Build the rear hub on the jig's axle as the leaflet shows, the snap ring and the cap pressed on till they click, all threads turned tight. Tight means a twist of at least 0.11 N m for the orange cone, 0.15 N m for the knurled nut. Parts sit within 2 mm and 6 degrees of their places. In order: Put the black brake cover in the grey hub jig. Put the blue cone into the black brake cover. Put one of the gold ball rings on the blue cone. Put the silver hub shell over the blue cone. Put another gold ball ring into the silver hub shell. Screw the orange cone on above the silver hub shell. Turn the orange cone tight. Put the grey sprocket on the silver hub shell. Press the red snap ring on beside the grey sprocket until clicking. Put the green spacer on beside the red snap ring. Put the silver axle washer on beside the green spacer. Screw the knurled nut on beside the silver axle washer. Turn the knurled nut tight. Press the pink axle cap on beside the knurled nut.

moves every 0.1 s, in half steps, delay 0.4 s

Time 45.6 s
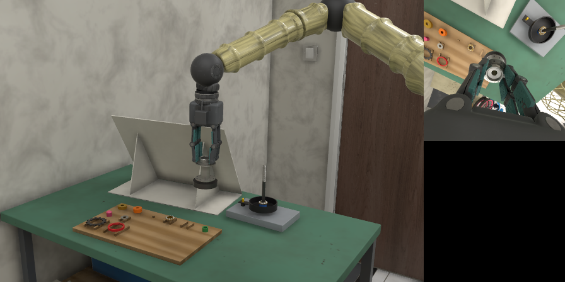C516 R499597566499600500595501469034e595504625

R591488526500494498500
R575500522e567614527
R558506518e548604517
R540506512e531570509
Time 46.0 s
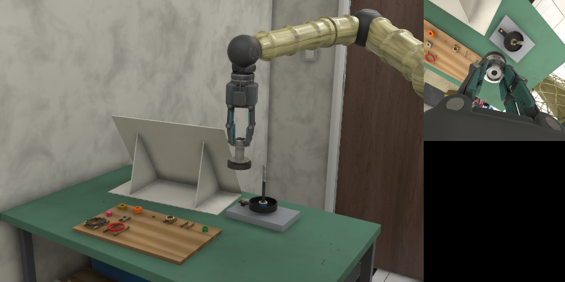C516 R523587573498600500598502478034e621517637

R523502506502500498500e514532502
Re504512504
R502498498
hold
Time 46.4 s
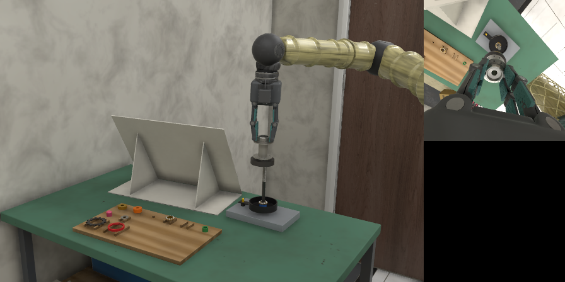C516 R537587577499600499598501480034e638541643

hold
hold
hold
hold
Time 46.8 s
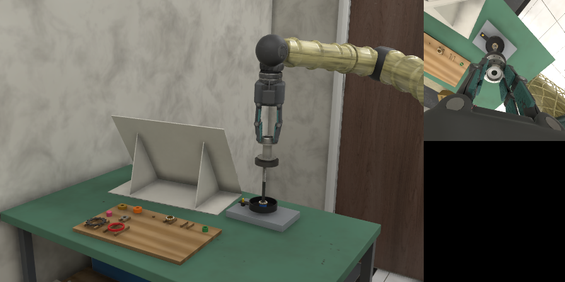C516 R540587578500600500598500480034e640545644

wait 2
R499498508
R498500518
R499502528
R500504534
R499506528
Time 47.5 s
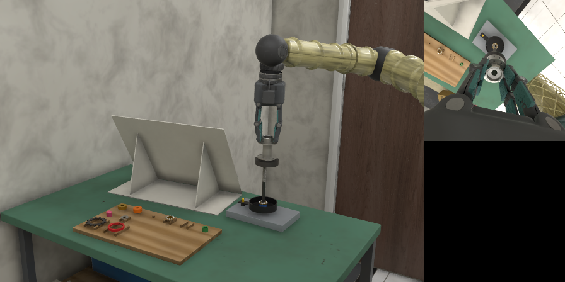C516 R540588578500600500598500480034e640545644

R498506518
R499504506
R500504500
R502504498
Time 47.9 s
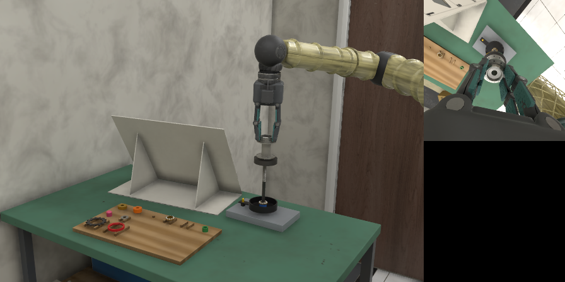C516 R540588583500600500598500480034e643550644

R500508498
R500514498
R500522498
R502528498
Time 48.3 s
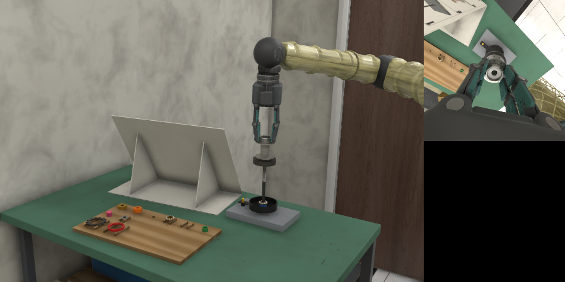C516 R539590587500600500598500480034e644552644

R502530498
R500532498
R500532498
R500532498
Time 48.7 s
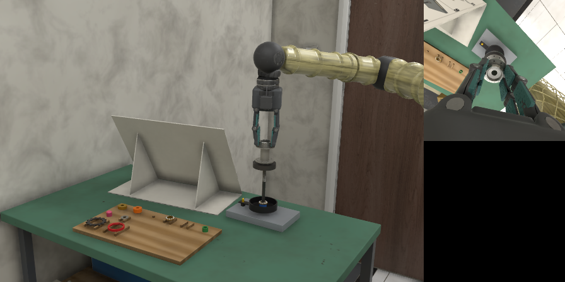C516 R539594587500600500598500480034e644553644

R500532498
R502528498
R502524498
R500526500
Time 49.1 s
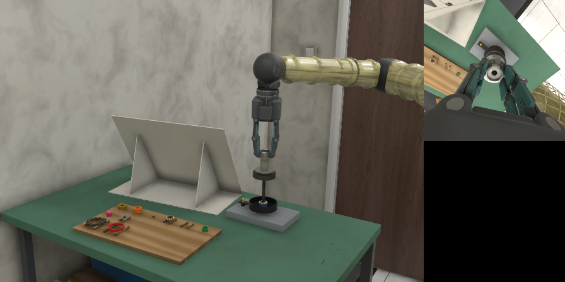C516 R540601587500600500598500480034e645555644

R500530498
R500532498
R500534498
R500534498
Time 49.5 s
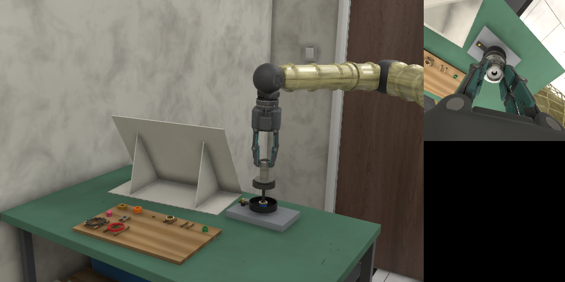C516 R540608587500600500598500480034e645556644

R502532498
R502524498
R500514500
R500508498
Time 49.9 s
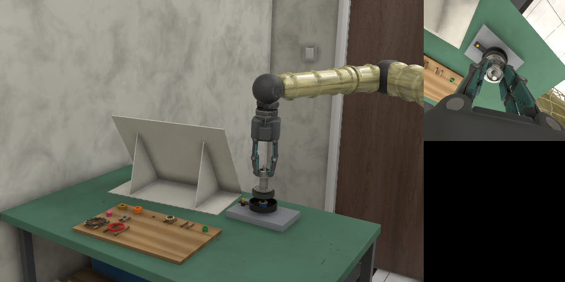C516 R539615587500600500598500480034e645556644

R500504498
hold
hold
hold
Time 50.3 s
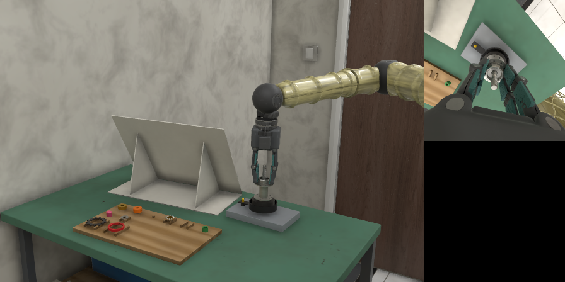C516 R540622587500600500598500480034e645556644

R502498498500500500515
hold
hold
hold
hold
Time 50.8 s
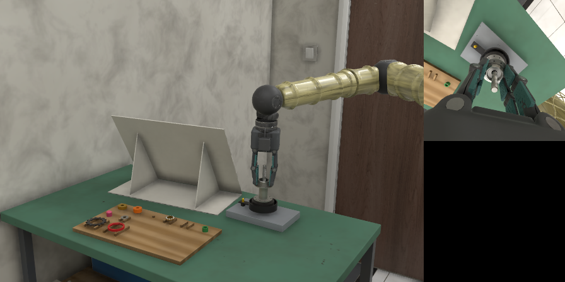C516 R539623587500600500598500480034e645556644

hold
R500486498
R500468498
R500444498
R497426494
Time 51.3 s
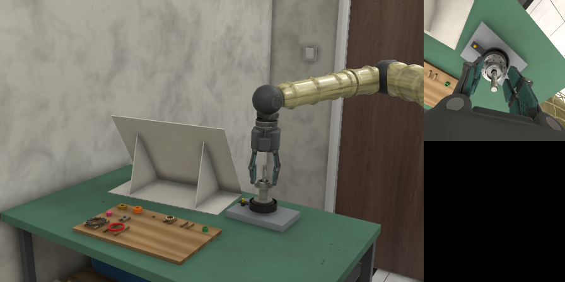C516 R540623587500600500598500480050e645556644

R485432477500502500500
R469454459500504498500
R455486441500506498500
R448510429500508500500
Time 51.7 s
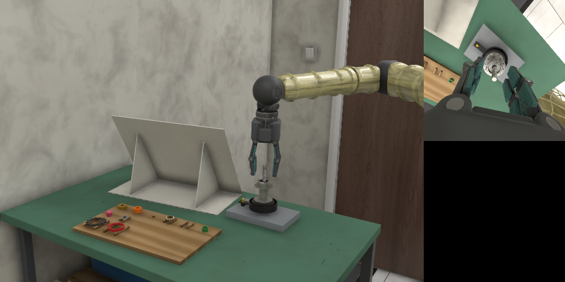C516 R539614586500600500598500480050e646556644

R445524424500508500488
R441530418500508500500
R435534419498508500500
R425538424498510502500
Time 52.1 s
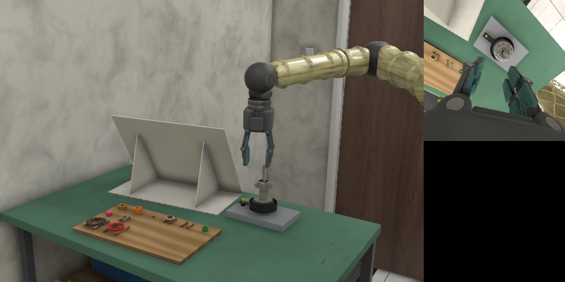C516 R532607577500600500597500476050e634541643

R417540437498512502500
R406542472498512502500e402484450
R399544511498510502500e423506462
R396546540498510502500e436516469
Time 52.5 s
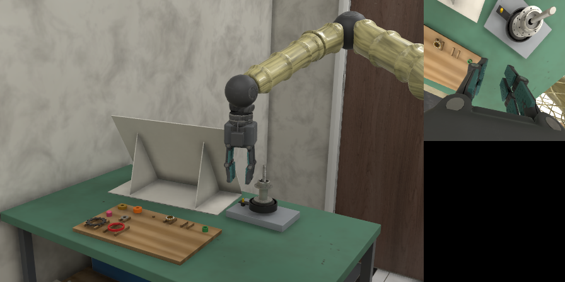C516 R518613560501600501595499470038e608518634

R393546552498510502500e440520470
R395548554500510502500e443528472
R405546549500508502500e447530474
R426544540500506502500e455530477
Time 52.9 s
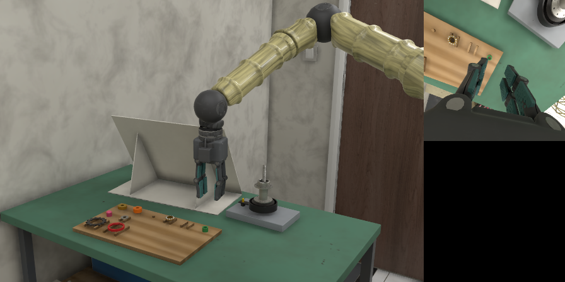C516 R497623557501600500593499462038e585512623

R445536530
R468524520
R485512510
hold
